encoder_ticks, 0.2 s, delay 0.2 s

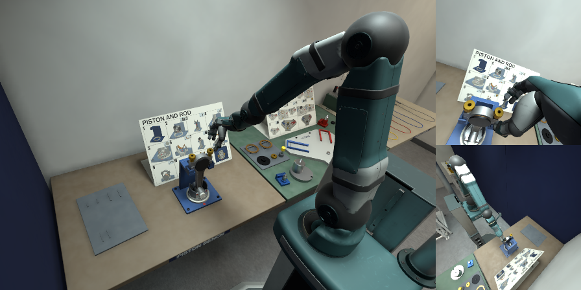R joints 88 9 135 -4 27, 107 -463 299, 27 -10 -96, -32 -95 1, 50, tips 15 14 124, 24 79 125, 6 80 125. Torso joints 796. Base. Camera 532 138 856, -47 -64 -61, -84 53 10
3047,2154,3580,1998,2350,50,15,14,124,24,79,125,6,80,125,796,0,0,2048

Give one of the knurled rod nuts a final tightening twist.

3046,2103,3597,2034,2350,50,15,14,124,24,79,125,6,80,125,796,0,0,2048
